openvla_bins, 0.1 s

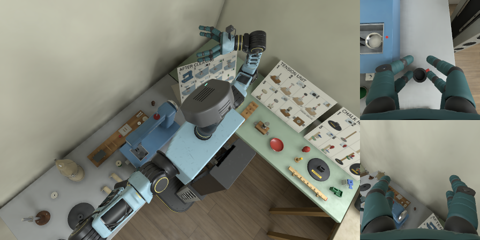R 88 -315 878, -98 -4 20, 10 -95 30, 112, tips 19 -66 131, 19 66 131, -19 66 131, -19 -66 131. L -196 312 1195, 29 -2 96, 69 69 -20, 24, tips 19 20 131, 19 -20 131, -19 -22 131, -19 22 131. Base. Camera 1290, 12 -38 -92

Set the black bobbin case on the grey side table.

128 128 128 128 128 128 255 128 128 128 128 128 128 128 128 128 128 128 128 129 129 131 128 128 128 54 128 128 128 128 128 128 128 128 128 128 128 128 128 128 128
